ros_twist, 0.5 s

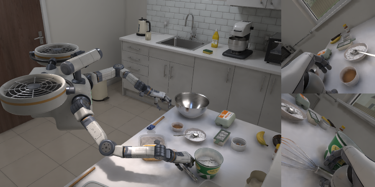R 608 -400 33, 32 6 -95, 93 19 32, 32, tips 15 24 124, 24 71 126, 6 70 126, -10 40 66, -22 39 59. L 577 41 153, 36 -13 -92, -89 23 -39, 48, tips 15 -15 124, 24 -78 125, 6 -78 125, -10 -41 66, -21 -39 59. Camera 235 -1384 975, 11 89 -44, 99 -12 1

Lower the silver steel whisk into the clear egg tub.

right_twist: {linear: {x: 0.003, y: 0.002, z: -0.010}, angular: {x: 0.00, y: 0.00, z: 0.00}}
right_gripper: {position: 0.032}
right_thumb: {thumb_x: 0.000, thumb_y: 0.000, thumb_z: 0.000}
right_index: {index_x: 0.000, index_y: 0.000, index_z: 0.000}
right_middle: {middle_x: 0.000, middle_y: 0.000, middle_z: 0.000}
right_ring: {ring_x: 0.000, ring_y: 0.000, ring_z: 0.000}
right_little: {little_x: 0.000, little_y: 0.000, little_z: 0.000}
left_twist: {linear: {x: 0.000, y: 0.000, z: 0.000}, angular: {x: 0.00, y: 0.00, z: 0.00}}
left_gripper: {position: 0.048}
left_thumb: {thumb_x: 0.000, thumb_y: 0.000, thumb_z: 0.000}
left_index: {index_x: 0.000, index_y: 0.000, index_z: 0.000}
left_middle: {middle_x: 0.000, middle_y: 0.000, middle_z: 0.000}
left_ring: {ring_x: 0.000, ring_y: 0.000, ring_z: 0.000}
left_little: {little_x: 0.000, little_y: 0.000, little_z: 0.000}
